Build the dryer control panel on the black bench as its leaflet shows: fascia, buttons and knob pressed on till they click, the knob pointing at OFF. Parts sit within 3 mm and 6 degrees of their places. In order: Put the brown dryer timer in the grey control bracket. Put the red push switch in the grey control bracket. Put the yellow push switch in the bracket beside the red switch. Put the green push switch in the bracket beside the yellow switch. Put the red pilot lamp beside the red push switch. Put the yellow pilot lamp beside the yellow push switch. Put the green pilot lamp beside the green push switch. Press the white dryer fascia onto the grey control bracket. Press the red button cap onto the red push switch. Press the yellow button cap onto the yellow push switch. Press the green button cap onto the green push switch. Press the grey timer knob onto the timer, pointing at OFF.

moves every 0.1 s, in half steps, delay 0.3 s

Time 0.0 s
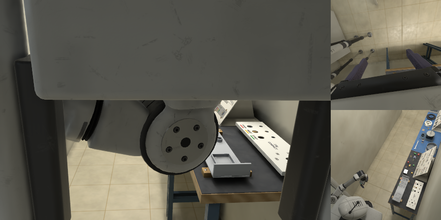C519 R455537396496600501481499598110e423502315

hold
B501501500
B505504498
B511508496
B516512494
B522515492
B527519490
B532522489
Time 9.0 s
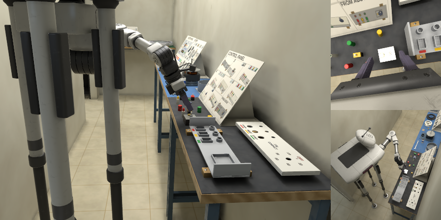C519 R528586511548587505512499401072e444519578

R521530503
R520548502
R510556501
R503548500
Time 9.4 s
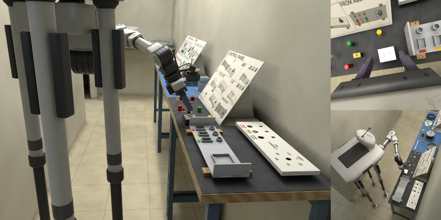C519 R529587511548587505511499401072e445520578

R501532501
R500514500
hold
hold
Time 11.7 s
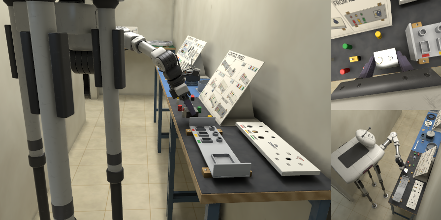C519 R532588510548587505511499401059e448522578

R524496390
R522498388
R522498388500502500500
R524498390
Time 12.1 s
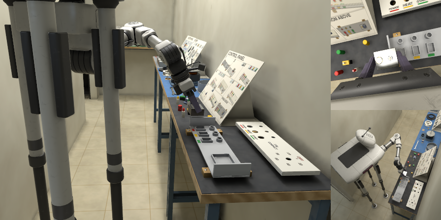C519 R535582492548587504510500401059e465517572

R524498390
R524498390499502499500
R524498390
R524498390
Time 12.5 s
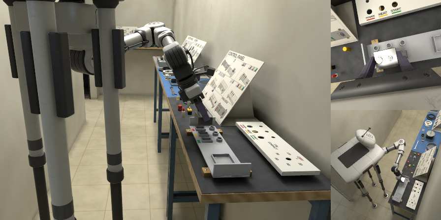C519 R539582469548588504510500400059e490516557

R522498388
R522498388
R521500393500502500500
R518514408
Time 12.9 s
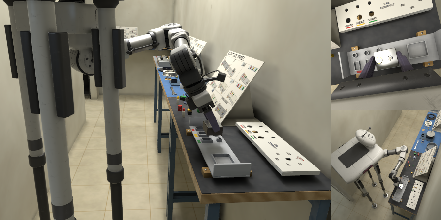C519 R543582446548588504509500400059e507516536

R516530428
R509536460
R503530484
R500518497
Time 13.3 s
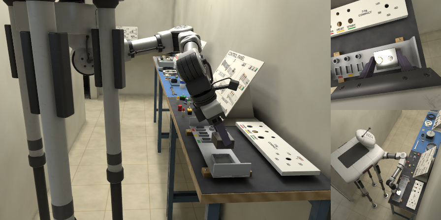C519 R547584425548588504508500400059e517518515

hold
hold
hold
R499506501
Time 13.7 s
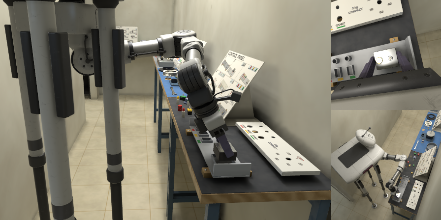C519 R547589422548587504508500400059e519522509

R500512500501500499500
R500516500
R500514500
R500514500
R500514500
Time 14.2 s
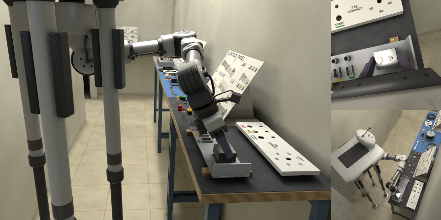C519 R547591422549587504508500400059e520522509

R501518501500500500500
R501514501
hold
hold
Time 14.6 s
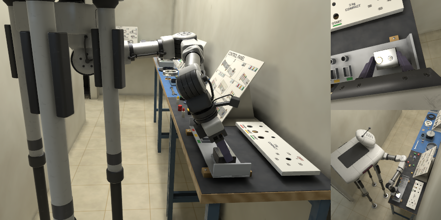C519 R547594422549587504508500400059e520524509

R501504501
R500500503501500499510
R500500503501500499509
hold
R500500500500500500500
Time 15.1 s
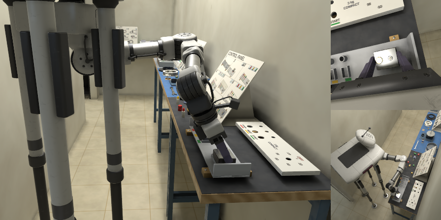C519 R547594422549587503508500400059e520524509

hold
hold
hold
R499476501
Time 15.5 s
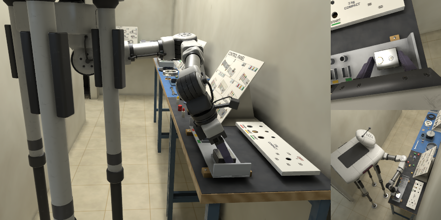C519 R547594422549587504508500400068e520524509

R499450504500500500462
R499428516500496500500
R498426536500492500500
R497448570500484500500
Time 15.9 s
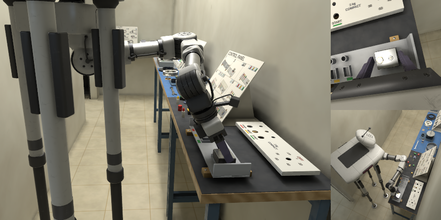C519 R547591422549587504508500400068e520524509

R495476601501476499500
R495498616500472500500e462484581
R495502619500472500500
R495502619501472501500
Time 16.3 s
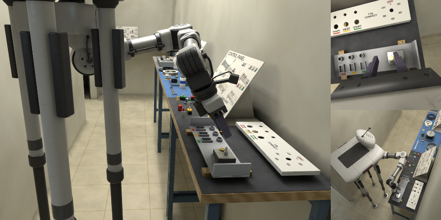C519 R547579432549587507516499401035e517516516

R495502619503472500500
R495502619501472499500
R493502618500470500500
R493502618500470500500
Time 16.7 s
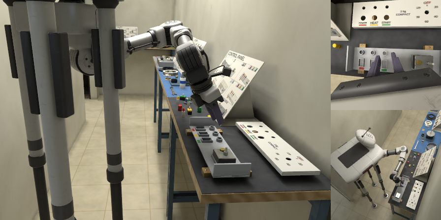C519 R547579456546587517535499406030e508514534

R493502618501472501500
R492502619501472501500
R492502619500472500500
R493502618501472499500
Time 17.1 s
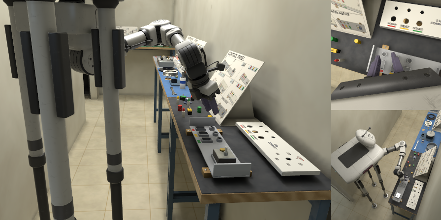C519 R547579481543587526553499415030e496513550

R492502617501472499500
R492502617501472501500
R492502617500472500500
R495502616500472500500
